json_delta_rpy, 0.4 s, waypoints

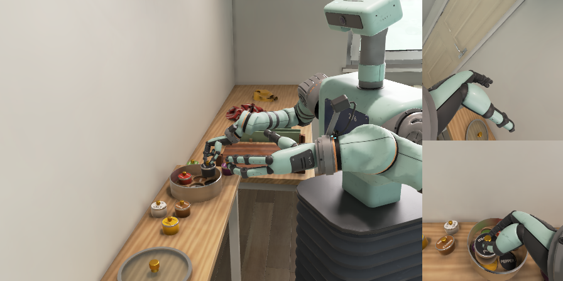R 350 -409 142, 53 35 -77, 55 -84 0, 4, tips 12 26 104, 13 48 106, 6 37 53. L 461 248 471, 40 -92 -1, -89 -39 23, 81, tips 13 10 103, 18 -89 104, 3 -89 105. Base. Camera 713 839 746, -27 -89 -37, -95 31 -6

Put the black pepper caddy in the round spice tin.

{"right": {"position": {"x": -31.6, "y": -65.4, "z": -18.4}, "rotation": {"roll": -0.2, "pitch": 0.0, "yaw": -5.3}, "grip": 0.00, "thumb": {"thumb_x": 1.2, "thumb_y": 12.0, "thumb_z": -3.7}, "index": {"index_x": 1.9, "index_y": -11.2, "index_z": -4.7}, "middle": {"middle_x": -0.1, "middle_y": 0.0, "middle_z": -0.2}}, "left": {"position": {"x": -0.3, "y": -0.2, "z": 0.1}}, "base": {"forward": -0.1, "left": 0.0, "turn_left": 0.0}}
